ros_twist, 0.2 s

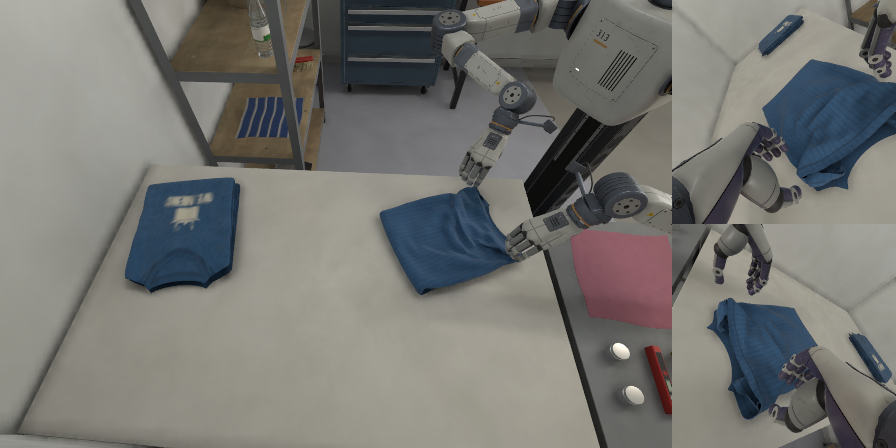R 496 42 896, 0 0 -100, 90 43 0, 37, tips 15 21 124, 21 73 126, 4 73 126, -13 74 122, -28 76 109. L 544 269 901, -4 1 -100, -95 31 4, 52, tips 15 -13 124, 21 -80 125, 4 -80 126, -13 -81 122, -27 -83 109. Base. Camera 1131 430 1641, -22 -49 -84, -89 45 -2

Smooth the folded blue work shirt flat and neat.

right_twist: {linear: {x: -0.011, y: -0.004, z: -0.019}, angular: {x: 0.03, y: -0.01, z: 0.64}}
right_gripper: {position: 0.037}
right_thumb: {thumb_x: 0.000, thumb_y: 0.000, thumb_z: 0.000}
right_index: {index_x: 0.000, index_y: 0.000, index_z: 0.000}
right_middle: {middle_x: 0.000, middle_y: 0.000, middle_z: 0.000}
right_ring: {ring_x: 0.000, ring_y: 0.000, ring_z: 0.000}
right_little: {little_x: 0.000, little_y: 0.000, little_z: 0.000}
left_twist: {linear: {x: 0.006, y: -0.002, z: -0.001}, angular: {x: 0.04, y: 0.06, z: 0.00}}
left_gripper: {position: 0.052}
left_thumb: {thumb_x: 0.000, thumb_y: 0.000, thumb_z: 0.000}
left_index: {index_x: 0.000, index_y: 0.000, index_z: 0.000}
left_middle: {middle_x: 0.000, middle_y: 0.000, middle_z: 0.000}
left_ring: {ring_x: 0.000, ring_y: 0.000, ring_z: 0.000}
left_little: {little_x: 0.000, little_y: 0.000, little_z: 0.000}
cmd_vel: {linear: {x: 0.000, y: 0.000}, angular: {z: 0.00}}
